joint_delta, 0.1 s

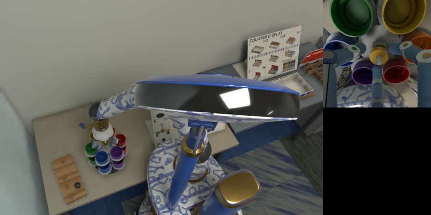R joints -51 19 3 115 -1 46 120, 298 325 197, 0 0 -100, 42 -91 0, 41, tips 0 -28 147, 26 16 146, -24 14 147. Torso joints 582. Base. Camera -292 381 1298, 51 -28 -82, -39 -92 7

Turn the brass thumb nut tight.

R511500513500494500436499t500500500i499499500m500501500 B500500500
